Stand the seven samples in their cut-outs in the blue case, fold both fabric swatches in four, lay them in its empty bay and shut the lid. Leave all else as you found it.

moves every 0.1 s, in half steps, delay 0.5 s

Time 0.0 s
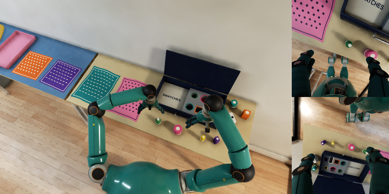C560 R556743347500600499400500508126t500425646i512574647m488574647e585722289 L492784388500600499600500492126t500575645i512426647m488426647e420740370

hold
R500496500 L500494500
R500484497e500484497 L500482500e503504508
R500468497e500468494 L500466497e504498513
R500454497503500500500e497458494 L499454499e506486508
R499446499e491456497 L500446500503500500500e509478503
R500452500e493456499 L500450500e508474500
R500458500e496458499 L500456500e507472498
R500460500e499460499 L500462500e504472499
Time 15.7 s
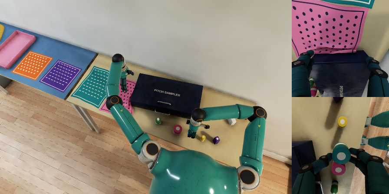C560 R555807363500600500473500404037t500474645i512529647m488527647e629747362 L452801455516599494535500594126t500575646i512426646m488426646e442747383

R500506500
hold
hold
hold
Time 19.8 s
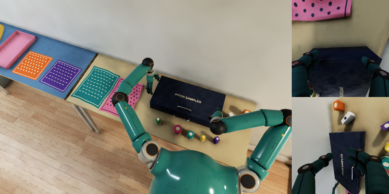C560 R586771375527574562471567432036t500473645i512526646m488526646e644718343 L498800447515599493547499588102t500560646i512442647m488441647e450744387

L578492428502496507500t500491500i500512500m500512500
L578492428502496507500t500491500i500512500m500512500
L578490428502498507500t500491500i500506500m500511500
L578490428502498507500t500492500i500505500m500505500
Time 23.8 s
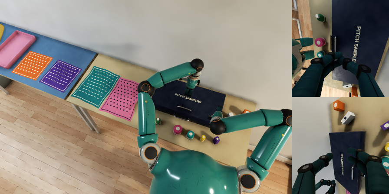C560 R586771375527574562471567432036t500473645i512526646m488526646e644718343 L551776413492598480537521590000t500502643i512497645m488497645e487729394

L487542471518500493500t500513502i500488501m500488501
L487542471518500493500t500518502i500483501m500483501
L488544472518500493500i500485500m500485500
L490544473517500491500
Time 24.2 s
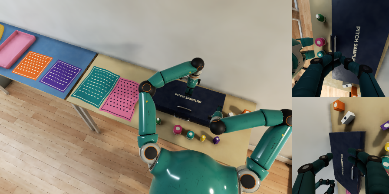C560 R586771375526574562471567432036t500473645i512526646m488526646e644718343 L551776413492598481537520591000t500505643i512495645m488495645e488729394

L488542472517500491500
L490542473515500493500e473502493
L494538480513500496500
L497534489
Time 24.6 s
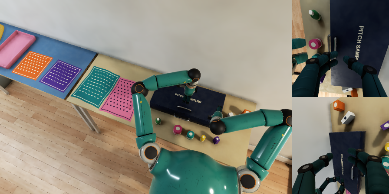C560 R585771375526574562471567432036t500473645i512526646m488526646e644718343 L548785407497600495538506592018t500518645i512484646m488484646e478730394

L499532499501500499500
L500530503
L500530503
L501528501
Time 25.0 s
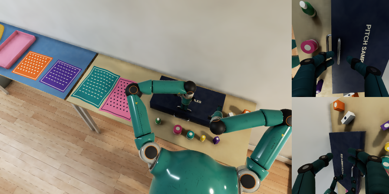C560 R585771375526574562471567432036t500473645i512526646m488526646e644718343 L546794401503600507538492592030t500524646i512477646m488477646e470732392

L501518501
hold
hold
Lt500496500i500503501m500503501
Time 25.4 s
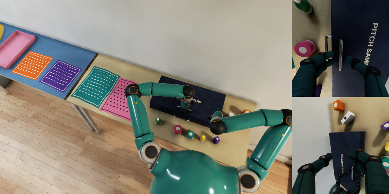C560 R586771375526574562471567432036t500473645i512526646m488526646e644718343 L546802401504600509538490592030t500524646i512477646m488477646e469735393

Lt500495500i500504501m500504501
Lt500495500i500504500m500504500
Lt500495500i500506500m500506500
Lt500495500i500506500m500506500
Lt500495500
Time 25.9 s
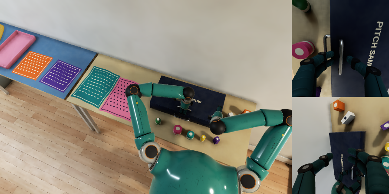C560 R586771375526574562471567432036t500473645i512526646m488526646e644718343 L546804401503600509538491592029t500523646i512477646m488477646e470736394

Lt500495500i500506500m500506500
Lt500495500i500506500m500506500
Lt500495500i500506500m500506500
Lt500495500i500506500m500506500
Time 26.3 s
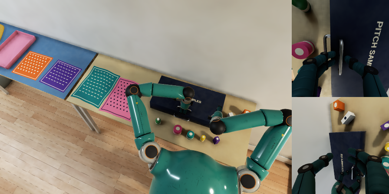C560 R586771375526574562471567432036t500473645i512526646m488526646e644718343 L546804401504600509538490592019t500518646i512482647m488482647e470736394

Lt500495500i500506500m500506500
Lt500498499i500503499m500503499
Lt500491495i500507496m500507496
L499500499t500483490i500513493m500513493
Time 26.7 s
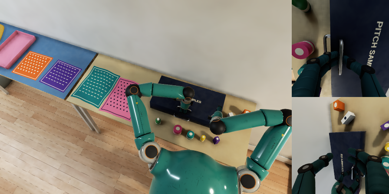C560 R586771375526574562471567432036t500473645i512526646m488526646e644718343 L546804401504600509538490592006t500512646i512488647m488488647e470736394

Lt500476485i500517490m500517490
Lt500478486i500515492m500515492
Lt500479487i500514492
Lt500480488i500513493m500513493
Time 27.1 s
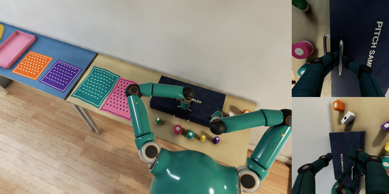C560 R586771375526574562471567432036t500473645i512526646m488526646e644718343 L546804401504600509538490592000t500508646i512494647m488494647e470736394

hold
hold
L500484500496500501500
L501468504492500503500
L503452508487500504500
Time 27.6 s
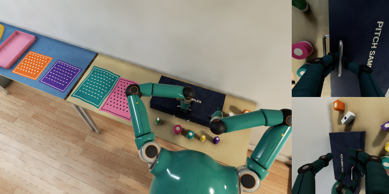C560 R586771375526574562471567432036t500473645i512526646m488526646e644718343 L546805402504600509538490592000t500504643i512499644m488499644e470737394

L506444511485500507500
L507440518483500509500
L509438522483500506500
L510438524483500506500
L512440528483500509500
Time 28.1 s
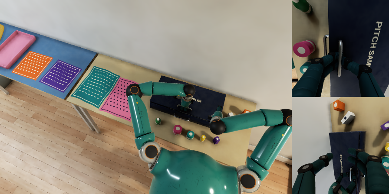C560 R586771375526574562471567432036t500473645i512526646m488526646e644718343 L547801403502600505538495592000t500504643i512499644m488499644e470736394

L513444529485500507500m500513493
L510452527486500506500
L506470514
hold
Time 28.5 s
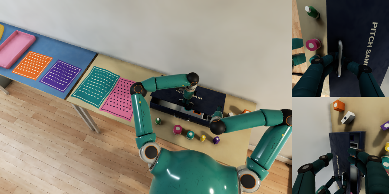C560 R586771375527574562471567432036t500473645i512526646m488526646e644718343 L548788407497600492538509592000t500503643i512499644m488499644e476733394

L500494497500500500500
hold
Lt500480488
R500502503t500503500i500497500m500497500
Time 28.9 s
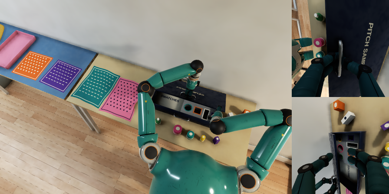C560 R586771375527574562471567432036t500473645i512526646m488526646e644718343 L551778413491598480537522590000t500504643i512499644m488499644e487730394

R506508523i500498500m500498500
R512516542500498500500i500497500m500497500
R516522549t500503499i500497499 Li500513493
R516524549500498500500t500500501i500500501m500501500
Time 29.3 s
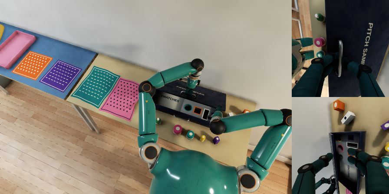C560 R586771375526574562471567432036t500473645i512526646m488526646e644718343 L551778413491598480537522590000t500504643i512499644m488499644e488731395

R516524546t500500501i500499500m500499500 Lm500513493
R516522541t500499500e514518500 L499498496t500485491i500510495m500510495
R512508531m500499500 Lt500495497i500503498m500503498
R509494522 Lt500501500i500499500m500499500
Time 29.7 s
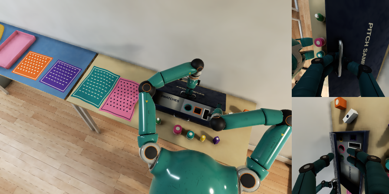C560 R587774381526574562471567432030t500476645i512524646m488524646e646720343 L551778413491598480537522590000t500504643i512499644m488499644e488731395

R504492510 L499494499t500503500i500496500m500496500
L500494500t500514501i500486502m500486502
L500494500t500522501i500482502m500482502e503490497
L500494500t500522501i500482502m500482502
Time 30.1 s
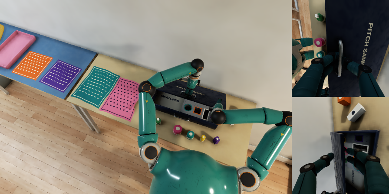C560 R591779391526574562472567431029t500476646i512523647m488523646e649726344 L551778413491598480537522590000t500504643i512499644m488499644e488731395

L500492503t500510501
L501488504t500501501
L503470506t500497500
L502452507t500503500i500493500m500493500e512464484
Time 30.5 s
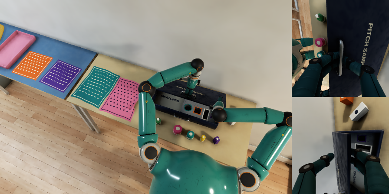C560 R592778393525574562472567431030t500476645i512523647m488523647e650726344 L551777412491598480537522590011t500516645i512488645m488488645e488730394

Rm500499500 L489438500504502499500t500506500i500492500m500492500e500452480
R501496504 L472436489506504497500e471452475
R507478518497500500500i500499500 L446458470510506496500e432458473
R515458536m500498500 L427480455514506494500e399472469
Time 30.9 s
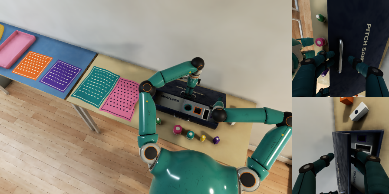C560 R592778393525574562472567431030t500476645i512523647m488523647e650726344 L551774413491598480537522590032t500527646i512477646m488477646e488729394

R519446552496500501500 L418490446513506493500
R524444562494500503500i500497500m500497500 L420494445511508494500
R528446569496500501500m500496499 L420502448514508494500
R530454570496500501500i500496499 L420516451514508494500
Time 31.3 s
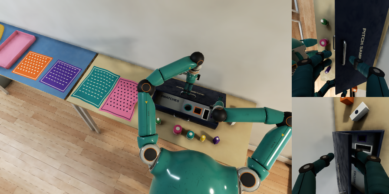C560 R592776395525575561472566431031t500476645i512525647m488525647e650726343 L545761411493599485540517590045t500531646i512470646m488470646e482718388

R528462574 L423534456507510496500
R531468577499500501500m500497499e485496510 L429550465501510499500
R531478577496500501500 L436564471499510501500
R530484573496500501500 L444570477499508501500
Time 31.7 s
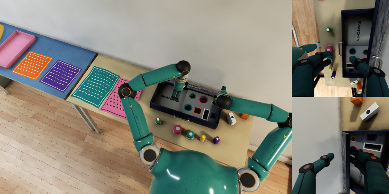C560 R596766405524577559471563428031t500476645i512525647m488525647e651724341 L529760401497600494545506589045t500532646i512469646m488469646e464716383

R525494563 L454562481499506501500
R522498552499500501500m500499500 L466546486499506501500
R519500546 L481526493
R516496541499500501500 L494508497
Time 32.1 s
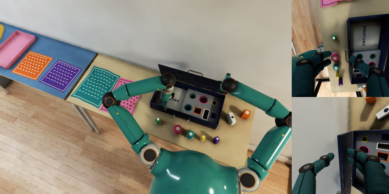C560 R603758421523580556470561426029t500476645i512522646m488522646e648724343 L513768392500600500551500586045t500532646i512469646m488469646e443722374

R509478522i500500501m500500501
R500456503i500501500
R494440489m500501500
R494436480t500496501i500505500m500505500
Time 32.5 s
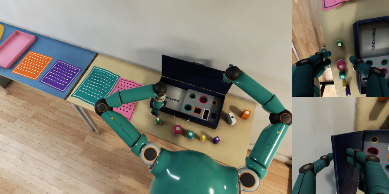C560 R608756434522582554469558424028t500476645i512522646m488521646e644725348 L504780388499600500555501583045t500532646i512469646m488469646e433729368

R491444463494500500500t500493500i500508500m500509499
R488458444487500504500t500493500m500508500
R484484424482500507500i500505500
R484506413478500509500t500498500e525488477 L500500500
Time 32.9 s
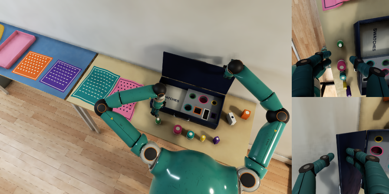C560 R609750438521582553469557424029t500476645i512522647m488522647e640724350 L504781388499600499555501583045t500532646i512469646m488469646e432729367

R486516420478500509500e524490478
R489514437482500507500e517494486
R494510466487500504500e508502494
hold
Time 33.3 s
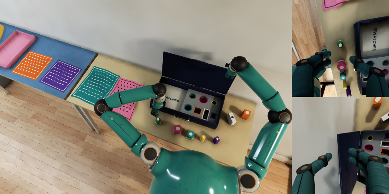C560 R607739428519585548468552421042t500470645i512529647m488529646e639718347 L504781388499600499555501583045t500532646i512469646m488469646e432729367

hold
R500500500
L500504500500498500500t500501500i500499500
R500500500 L500526500500492500500
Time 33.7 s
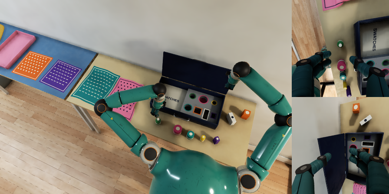C560 R604742412514592536466539414044t500469645i512530647m488530647e644716342 L504781388499600499555501583045t500532646i512469646m488469646e432729367

L499550501500486500500
L499572501500478500500
L499582501500474497500
L497574500500482497500
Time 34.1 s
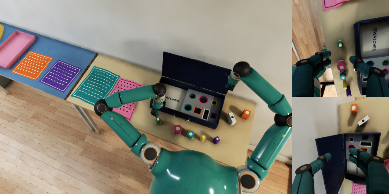C560 R604742412514593535466537414044t500469645i512530647m488530647e644717342 L504781388499600499555501583045t500532646i512469646m488469646e432729367

L497554500500490500500
L499528501
hold
L500500500
